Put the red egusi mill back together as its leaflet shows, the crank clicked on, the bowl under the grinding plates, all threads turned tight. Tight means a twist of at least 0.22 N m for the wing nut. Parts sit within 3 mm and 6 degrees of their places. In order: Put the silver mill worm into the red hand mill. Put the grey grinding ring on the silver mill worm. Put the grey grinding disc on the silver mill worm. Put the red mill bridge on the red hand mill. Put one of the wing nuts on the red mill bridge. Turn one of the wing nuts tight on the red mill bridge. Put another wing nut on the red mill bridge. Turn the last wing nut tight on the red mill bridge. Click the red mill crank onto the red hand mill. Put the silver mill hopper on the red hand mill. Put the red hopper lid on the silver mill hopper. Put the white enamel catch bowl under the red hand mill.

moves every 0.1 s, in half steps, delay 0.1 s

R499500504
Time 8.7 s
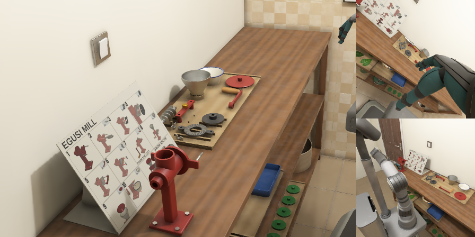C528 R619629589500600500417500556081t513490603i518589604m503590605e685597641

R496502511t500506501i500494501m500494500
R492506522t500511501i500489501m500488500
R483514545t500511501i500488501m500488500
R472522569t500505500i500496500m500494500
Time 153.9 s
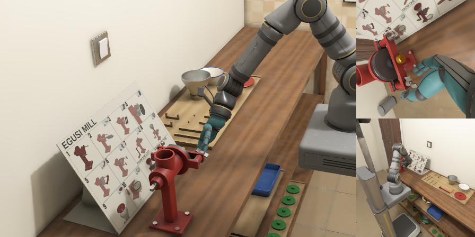C528 R501682540474515405466591524063t513502605i518577606m503577606e579596581

Rm500505500
hold
R499500502
R498504499497504501500
R494510498492508504500
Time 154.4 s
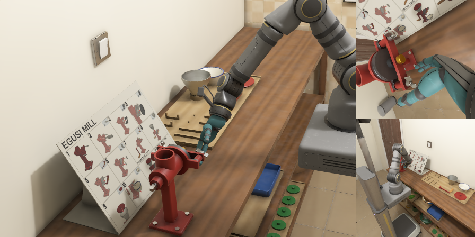C528 R501682540474515405466591524077t512495604i518583605m503584605e579596581

R493516497490512505500
R492518499487512506500
R493520502489514507500
R493518502489514507500
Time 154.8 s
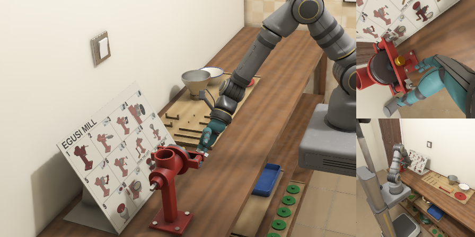C528 R500685540467509406465591520077t512495604i518583605m503584605e576598582

R492518499489514507500
R492518499488512504500
R488514504491510501500
R484510509494506498500
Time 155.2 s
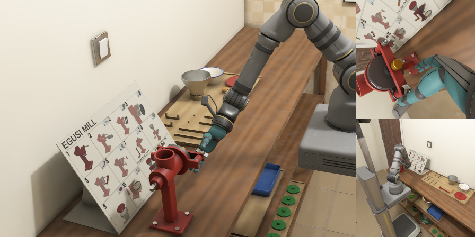C528 R498688540460501408464592517077t512495604i518583605m503584605e573601582

R479510511496502494500
R479516511496500494500
R483526511496500492500
R491536507496500492500
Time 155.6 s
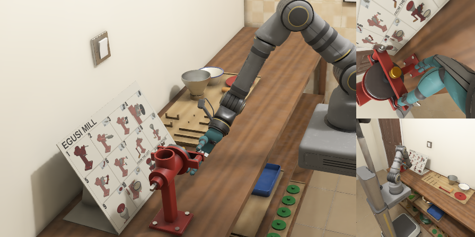C528 R494690541459500409466593515078t512493604i518583605m503584605e570604583

R504540501496500492500
R518538492496500492500t501504501
R531526486496500492500
R541512481496500492500t498505501
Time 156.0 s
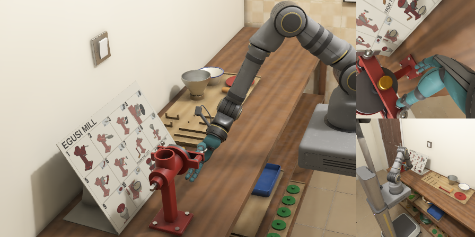C528 R495696541458500409470595513079t514492604i518583605m503584605e567607584

R541494481496500492500
R539478482496500494500t495503501
R526464488496500494500t494500500
R513458494498500495500t494498500
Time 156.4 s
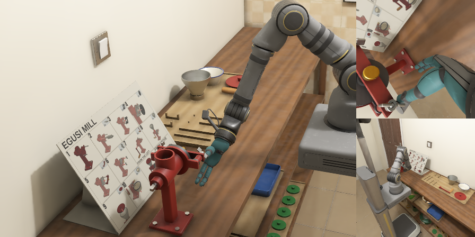C528 R501697538458500409475596511072t516499605i518583605m503584605e569604583

R494458504498500493500t495495499
R481464510496500492500t497493498
R470476517496500492500t500493498
R465492519496500494500t503493498
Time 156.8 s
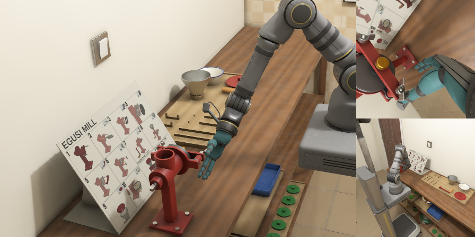C528 R501690538458500409480597509072t508499605i518583605m503584605e573600583

R465510519496500492500t505494499
R470526517496500492500t506497500
R484538509496500492500t507499500
R499542502496500492500t506502501
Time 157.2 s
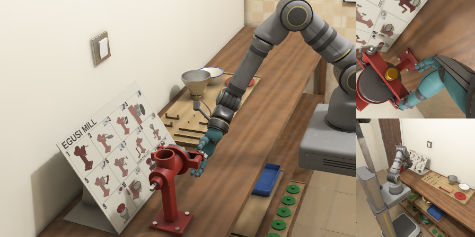C528 R496691540458500409484598507081t510490603i518583605m503584605e569604585

R515540495496500492500t505504501
R528532489496500492500t503506502
R538518484496500492500t500507502
R543500482496500492500t498507502
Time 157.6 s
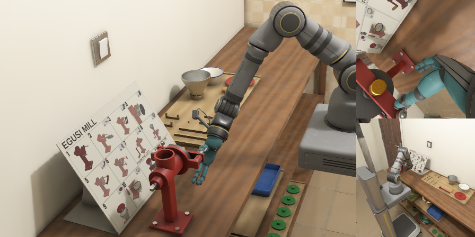C528 R498698539458500409489599505080t517491604i518583605m503584605e567607585

R541482483496500492500t496506501
R533468485496498494500t494504500
R516458491497498497500t492501500
R500456500t492498499
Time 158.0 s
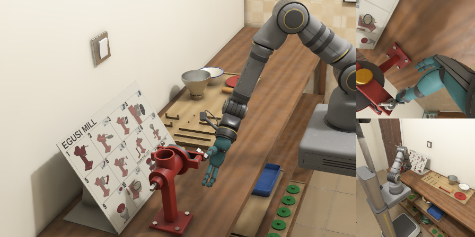C528 R504696537458500409493600503071t518500605i518583605m503584605e569604584

R484462509500500500500t494495499
R470470517t496492498
R463486520t499492498
R460502521t502492499
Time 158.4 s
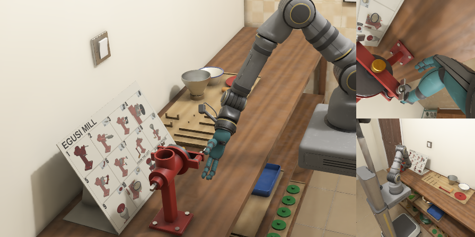C528 R502689538458500409494600503072t508499605i518583605m503584605e572601584

R468520518t504494499
R478534513t506496500
R492542505t507500501
R506542500t507502501
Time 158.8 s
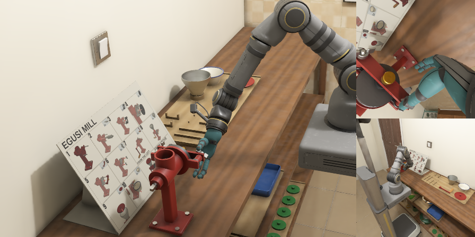C528 R497692540458500409493600503081t508490603i518583605m503584605e569604585

R522534493t505506502
R533522487t503508502
R539504482t500508502
R539488482t498507502
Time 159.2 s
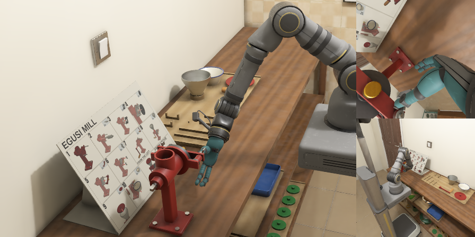C528 R500698539458500409494600503080t518492604i518583605m503584605e567607586

R531472486t495505501
R521462491t492503500
R503456497t491499499
R490458505t492496499
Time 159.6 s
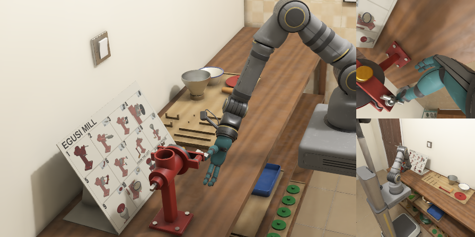C528 R505694537458500409494600503069t516503606i518583605m503584605e571602585

R474466512t494492499
R465480519t498491498
R462498522t501492498
R463516520t504493499
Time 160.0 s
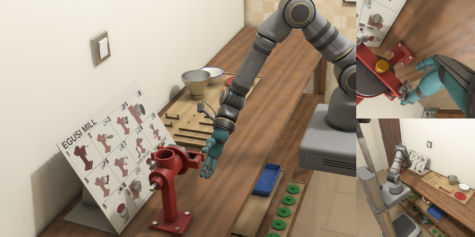C528 R501689538458500409493600503074t507497605i518583605m503584605e572602585

R473530515t505495499
R486540510t507499500
R504540501t507502501e480522497
R517538494t506505502
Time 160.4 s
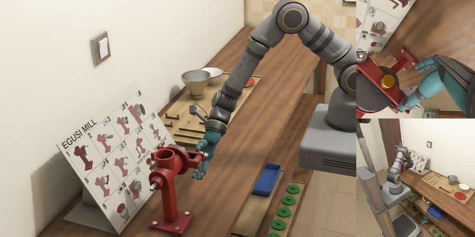C528 R496694540458500409493600503081t511489602i518583605m503584605e567606586

R531526486t503506502
R538512484t501508502
R539494482t498508502
R533478485t496506501
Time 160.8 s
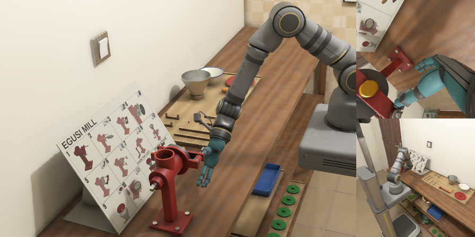C528 R501698538458500409494600503078t519493604i518583605m503584605e568606585

R524470488t493504501
R513464494t492501500
R502468501t493498499
R492472505t494494499
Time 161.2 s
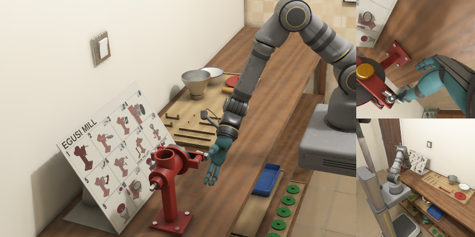C528 R505695536458500409494600503069t516502606i518583605m503584605e571603585

R492482505t496492498
Rt498491498
R499494504t500492498
Rt502492498
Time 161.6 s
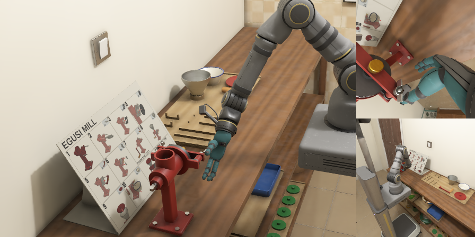C528 R504691537458500409494600503073t509498605i518583605m503584605e572601584

hold
Rt504495499
Rt505497500
R497498503t505499500
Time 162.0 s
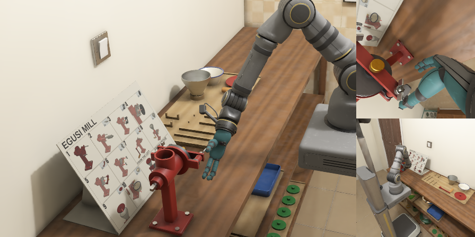C528 R504691537458500409493600503080t509491603i518583605m503584605e573601584

R493496506t505501501
R488492508t505502501
R484492509t506503501
R481494510t506505502
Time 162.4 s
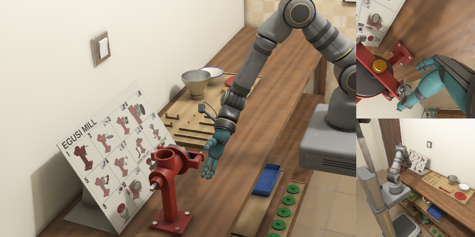C528 R502690538458500409493600503081t512489603i518583605m503584605e573601585

R481498510t505506502
R484502509t500504501
R484504509t497502500
R486508508
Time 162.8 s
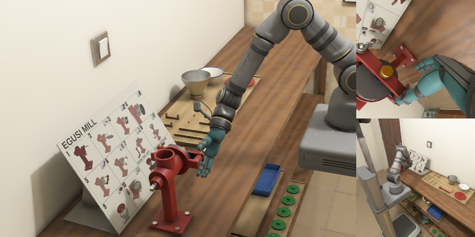C528 R499690539458500409493600503076t516495605i518583605m503584605e572602585

R486510508
R489512507
R493514506
R496516505
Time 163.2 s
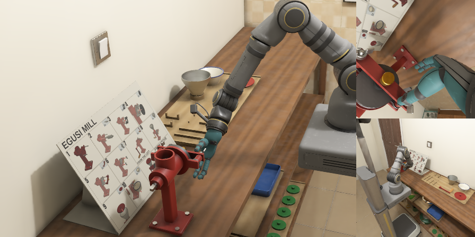C528 R497692540458500409494600503076t513495604i518583605m503584605e569604585

R499516502
R500516500
R503514499
R504512500
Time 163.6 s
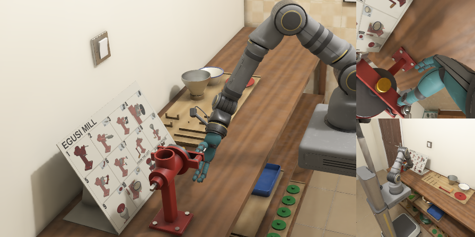C528 R497695540458500409494600503076t513495604i518583605m503584605e567606586

R506510500
R507510498
R510508497t499500500
R510508497
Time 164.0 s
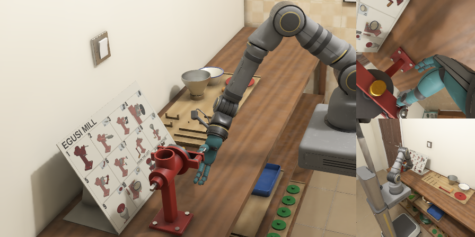C528 R498697540458500409494600503078t514494604i518583605m503584605e567607586

R511506498
R511506498t497503501
R512506496
R512504496t496504501
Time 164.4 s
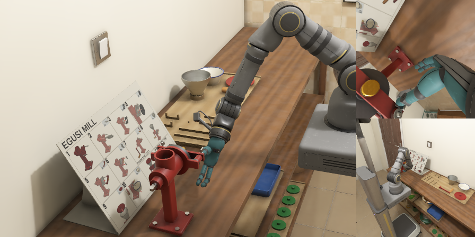C528 R499698539458500409494600503078t515493604i518583605m503584605e567607586

R515502495
R515498495t495503500
R515496495t494502500
R515494495
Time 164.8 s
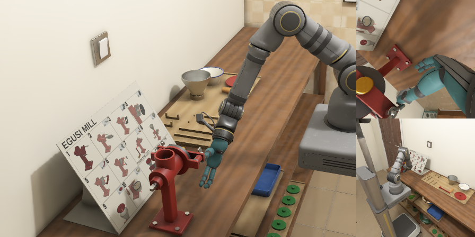C528 R501699538458500409494600503074t515497605i518583605m503584605e567607586

R513492494t494499499
R510490495t496497499
R510488495
R510488497t498495498
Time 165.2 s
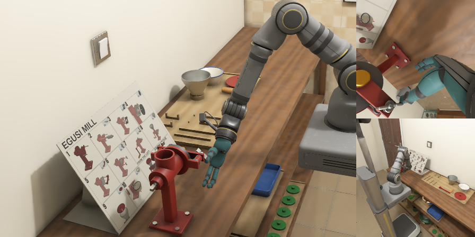C528 R504698537458500409494600503072t510499605i518583605m503584605e568605586

Rt499494498
Rt500494498
Rt502496499
R499498502t503497500
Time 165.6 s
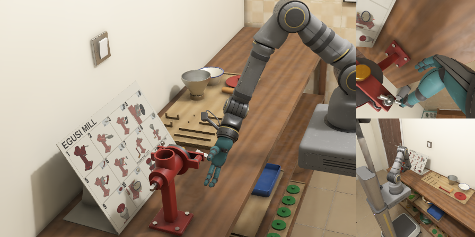C528 R505697536458500409493600503077t509495604i518583605m503584605e569604585

Rt504498500
R499496502t504498500
R497492503t505498500
R497488503t505498500
R497486503t506497500
R499486502t507496500
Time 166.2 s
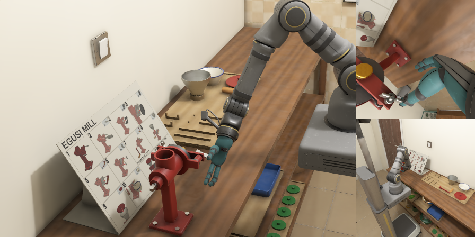C528 R505695536458500409493600503075t510496604i518583605m503584605e570604585

R499486502
R497484503t508495500
R494484504
R493484506t509496499
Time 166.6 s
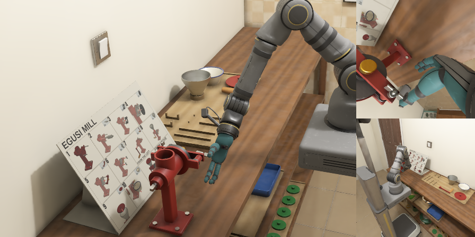C528 R505693536458500409493600503077t509494604i518583605m503584605e572602585

R491486507t510497500
R489488507t511498500
R489490507t507501500
R492492505t497503501
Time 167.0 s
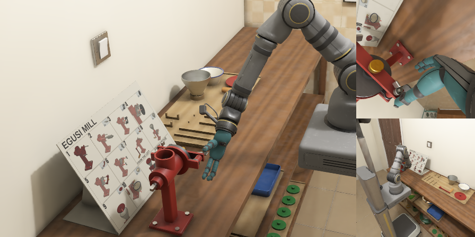C528 R503691537458500409493600503080t519491604i518583605m503584605e572601585

R493492506t494503501
R491494507
R489494507
R489496507t498501500
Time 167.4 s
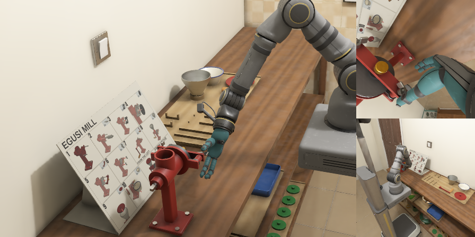C528 R502690538458500409494600503077t514494605i518583605m503584605e573601585

R489498507
R489500507
R489500507
R489502507
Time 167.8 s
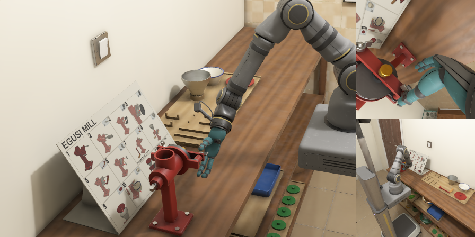C528 R500690538458500409494600503076t513495605i518583605m503584605e572602585

R491504507
R491506507
R491506507
R492508505
